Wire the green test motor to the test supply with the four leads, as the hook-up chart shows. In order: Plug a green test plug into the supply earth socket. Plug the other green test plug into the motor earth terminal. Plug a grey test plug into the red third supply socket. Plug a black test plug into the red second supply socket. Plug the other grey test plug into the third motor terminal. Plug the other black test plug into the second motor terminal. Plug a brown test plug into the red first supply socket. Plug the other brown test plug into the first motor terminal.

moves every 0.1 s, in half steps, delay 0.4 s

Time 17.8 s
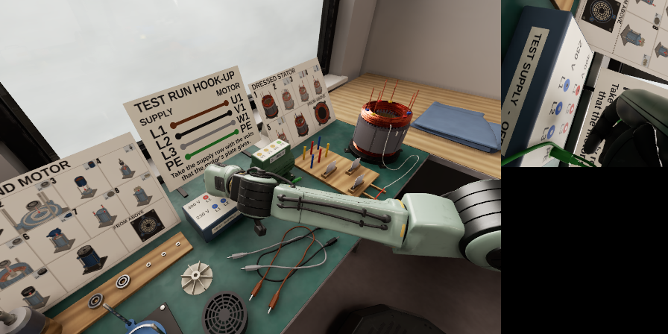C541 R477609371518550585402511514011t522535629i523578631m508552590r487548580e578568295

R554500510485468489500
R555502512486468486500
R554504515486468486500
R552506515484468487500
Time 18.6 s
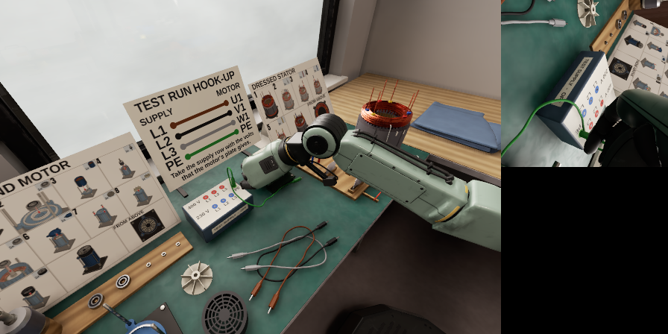C541 R497607372487566574412526461011t522535629i523578631m508552590r487548580e597572293

R549516523483468485500
R547518524483468485500
R546520527483468485500
R546522527485468485500
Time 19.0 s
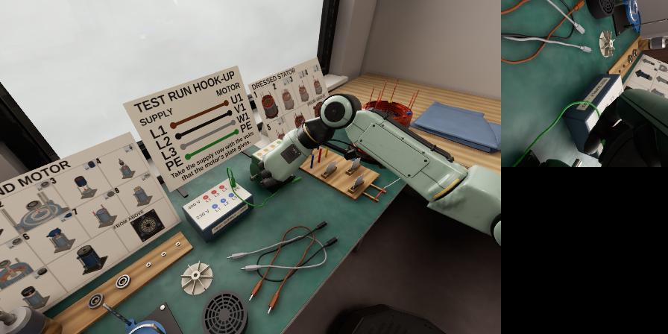C541 R508609375476575562427528437011t522535629i523578631m508552590r487548580e597571298

R542524528485468485500
R538528530485466485500
R535530531485466485500
R530530531485470485500
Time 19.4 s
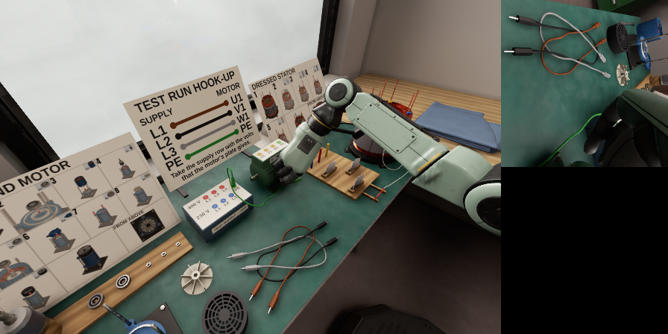C541 R518613380469583546449526418011t522535629i523578631m508552590r487548580e593569309

R522528528486470486500
R516524524487472488500
R510520520488476487500
R506516515491476489500
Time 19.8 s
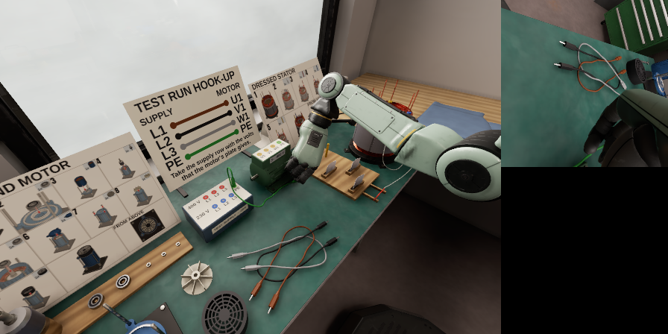C541 R526619385468590528475520405011t522535629i523578631m508552590r487548580e588563323

R503508507495484493500
hold
R502500499
hold
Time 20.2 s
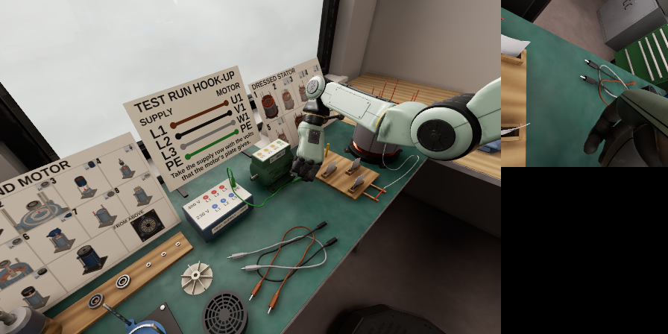C541 R530625390471595513495512401011t522535629i523578631m508552590r487548580e581553338

R500502500
R493518505
R485536511
R486538512
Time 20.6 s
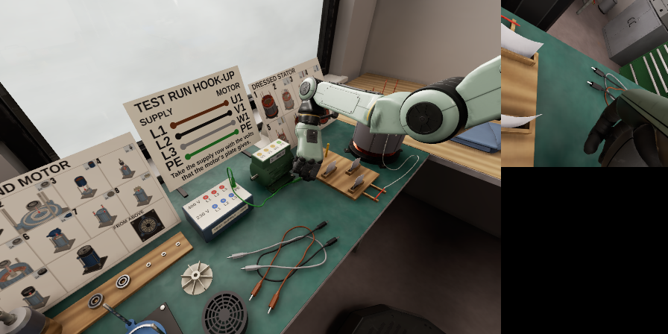C541 R531627391473596507505509401011t522535629i523578631m508552590r487548580e578549343

R492532508
R495522504500500500500t500503500i500497500
R498512501t500505500i501495500
R500506500i501495500
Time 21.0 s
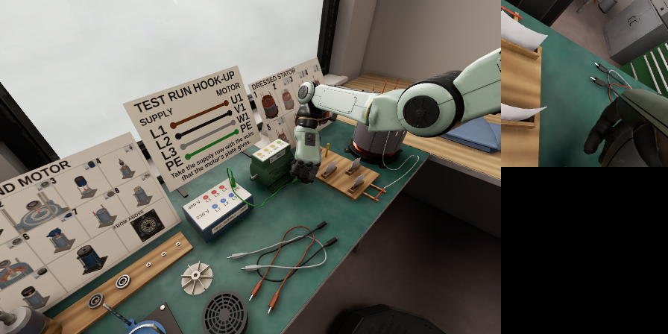C541 R529631392474596508505509401011t522535629i523578631m508552590r487548580e576546346

Ri501495500
R499500498i500495500
R500500496t500501500i500495500
R500500496t500502500i501495500
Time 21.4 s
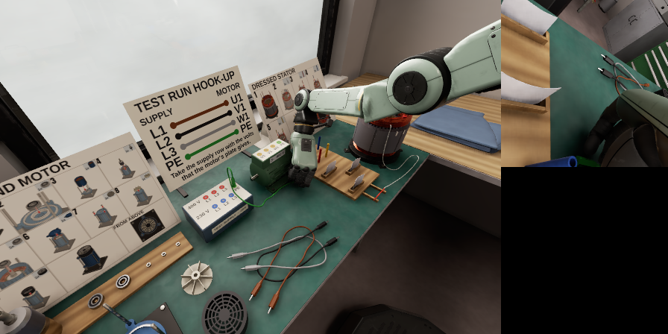C541 R528636393474596507505509400007t522537629i524575631m508552590r487548580e573539352

R500500496t500500499i500499499
R503498492500504496500t500502498i500498498m500500498r500500498
R507498484498510486500t500504498i500496497m500499496r500500496
R514496471495514478500
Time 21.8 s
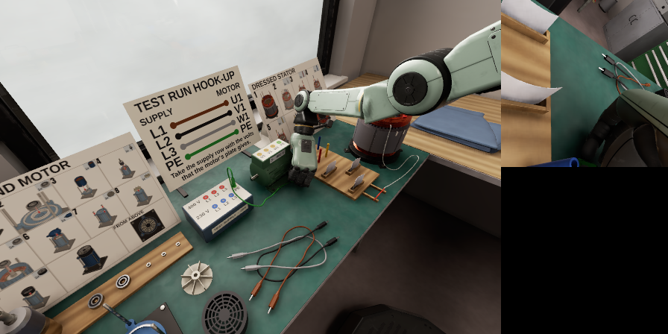C541 R528637393474596507505509400002t522540629i524570631m508552590r487548580e573540351

R519496457496516476500t501505499i501495498m500500496r500500496
R526498448497518477500i501495498m500500496r500500497
R529500440497518477500t501505498m500500496r500500497
R528504443495516476500t500505498i501494498m500500496r500501497
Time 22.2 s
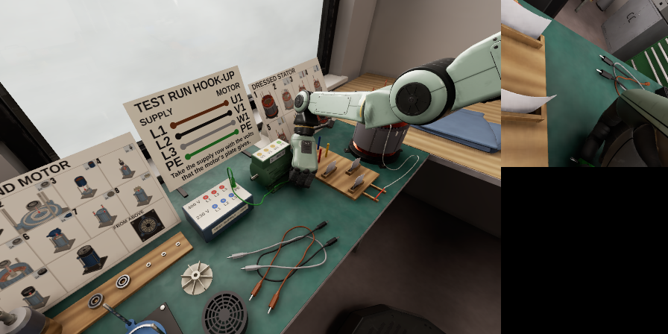C541 R529636391479597508502508400000t522541628i525567630m508552588r487548578e574543348

R522506454495516476500m500500496r500501497
R514506471495514478500t500503499i500497499m500500499r500500499
R505504487496508480500t500501500i500500499m500500502r500499502
R499500498495502483500t500499500i500501499
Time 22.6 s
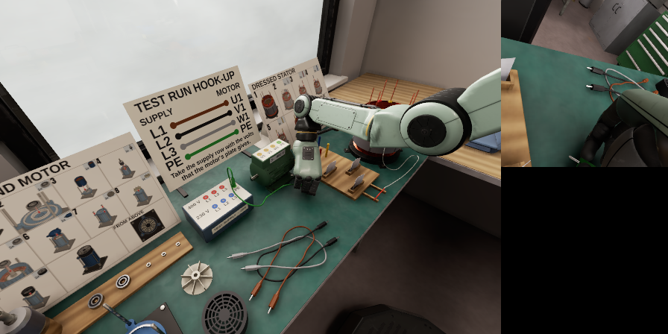C541 R534636381495600507491507401000t523542628i525566630m508552583r487548574e578553336

R496500500495500483500m500500502
R490500502496502484500t500498500i500501500
R486498503497502486500i500502500
R482498503497500486500t500495500i499505500
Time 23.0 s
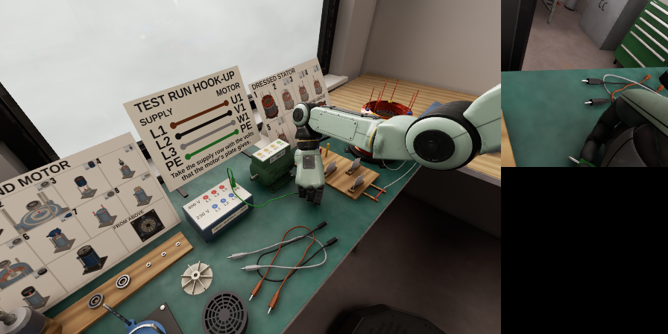C541 R539637372515599504481506402000t523542628i525566631m508552581r487549572e577555333

R486498502498500490500i499507500m500500503r500500503
Rt500497500i499506500m500500505r500500505
Rt500500501m499501505
Rt500501500m499501504r500500503
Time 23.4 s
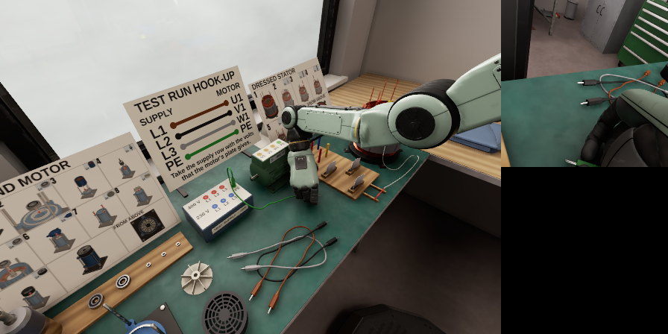C541 R538637373527596500481505402000t522540628i525568630m508552582r487548573e569547340

R500500500
Rr500500501
hold
R498500501501494502500
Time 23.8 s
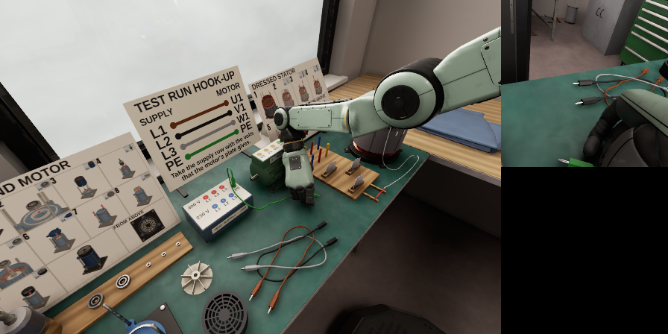C541 R537637373532595499481505402008t522536629i524575630m508552587r487548578e565541344

R497500503500482506500
R497502503500482506500t500502500i500497500
R497502503t500504500i501495500
R498504501499498498500
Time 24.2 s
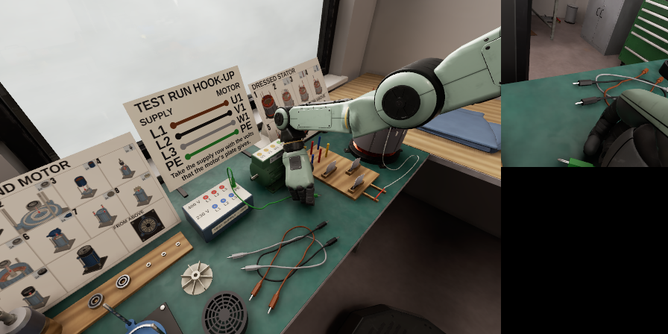C541 R536637373531595499481505402008t522537628i524576630m508552589r487548579e565541344

Rt500503500i501495500
R498500501501500497500i500495500
R500500500500500500500t500502500i500495500
R500496500502502504500t500503500i500495500
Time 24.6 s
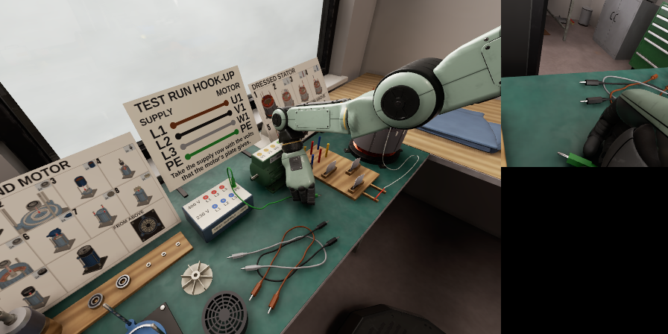C541 R536637374528596502491505401006t522538628i524575631m508552589r487548579e563541344

R500494500502504506500t500500499i500499499
R502494499505510507500t500502498i500498498m500500499r500501499
R500490500508516510500t500504497i501496497m500500496r500500496
R499490498510518513500t501505498
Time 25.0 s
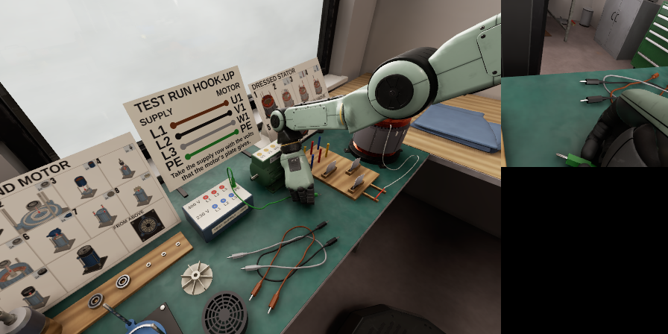C541 R536637374529596502491505401000t522542629i524568631m508552589r487548579e561537346

R496488502511522515500t500506498i501494497m500500496r500500496
R494484502512524514500m500500496r500500497
R488480503513526516500r500500497
R482478503513526516500m500500496r500501497
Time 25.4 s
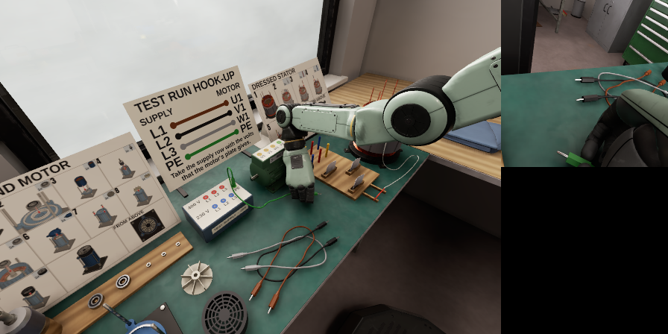C541 R535636374524597504483508402000t522542628i525567630m508552588r487549578e569548338

R476476504513526516500
R467472505513526516500m500500496r500501497
R462470507513526516500
R457472507511524517500m500501497r500501497
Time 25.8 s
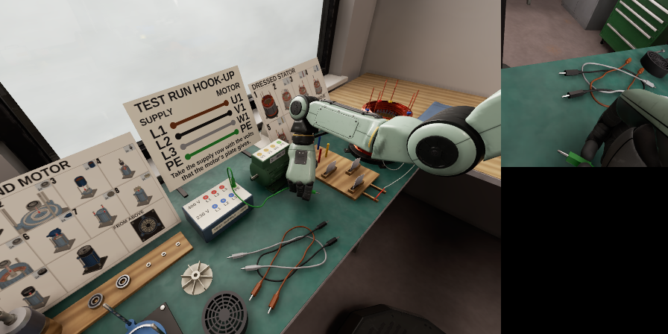C541 R534633374515598509467514406000t522543628i525567631m508553583r487548574e579558329

R469482504507516512500
R488492503
Rr499501499
hold
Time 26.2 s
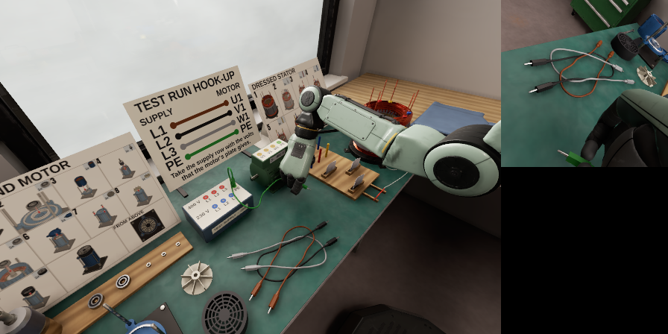C541 R526626376504598519445518419000t522543628i525567631m508553578r487550570e584562322

R500500500503500501500
R500484504511506506500
R498462512521516513500
R496448517527522517500
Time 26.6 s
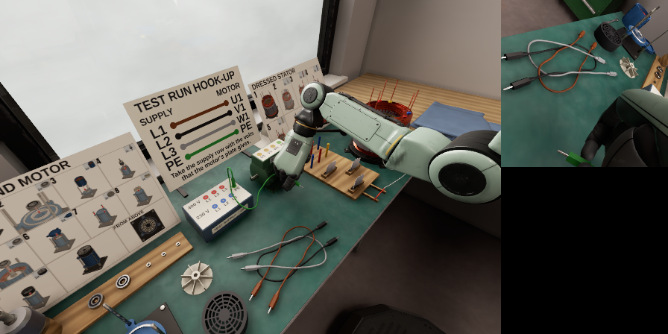C541 R521623377500598522438517423000t522543628i525567631m508554576r487550568e584563320

R496448517527522517500
R492452518527520517500
R491454521528520516500
R492454523528520516500
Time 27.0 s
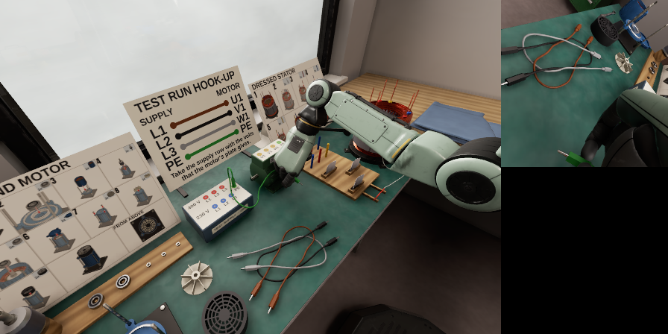C541 R521619379497595530433520429000t522543628i525567631m508554576r486551567e587566316

R490454524527522519500
R489456526527522519500
R488460529528520516500
R488466533528520516500
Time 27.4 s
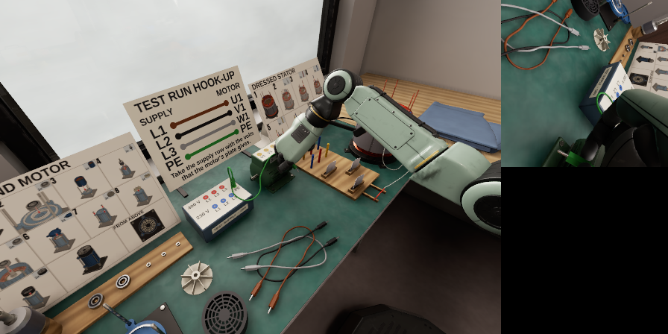C541 R519607384491586550419523446000t522543628i525567631m508554576r486551567e593569307

R486470538529522518500
R487476542529522518500
R488482544528520516500
R491492541528520516500
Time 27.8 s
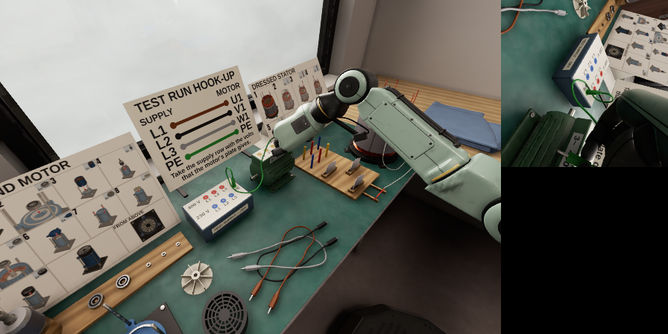C541 R517598390490575566410521462000t522543628i525567631m508554576r486551567e597571300

R491500536528522516500
R494504528527520517500
R496506521526518515500
R498506516520514511500
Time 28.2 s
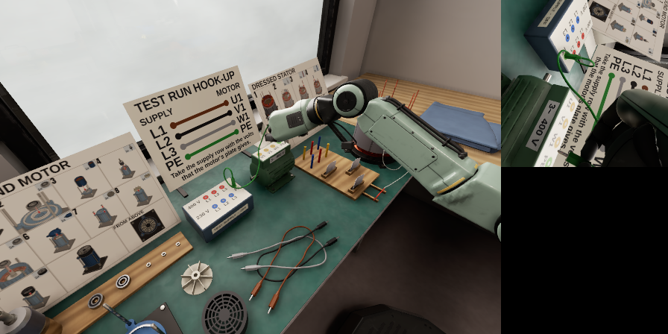C541 R514590401494556583402514484000t522543628i525567631m508554576r486551567e599572297

R498504505511506506500
hold
R500502500
hold
